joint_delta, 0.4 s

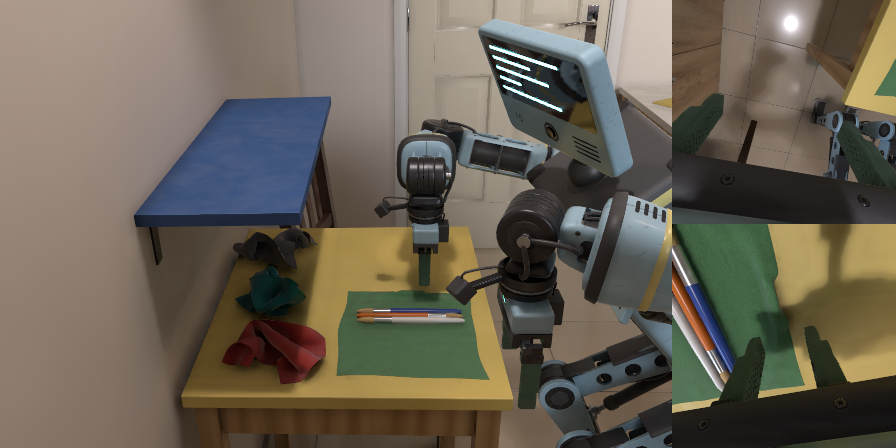R joints 142 11 -84 96 -78 95 -92, 486 18 48, 1 2 -100, -4 -100 -2, 40. L joints 54 118 6 112 123 -98 22, 391 453 159, 0 0 -100, 0 -100 0, 110. Torso joints 174. Base. Camera 561 1156 715, 8 -90 -44, -100 -6 -5

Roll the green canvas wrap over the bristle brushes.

R505499515596517493599500 B500500500
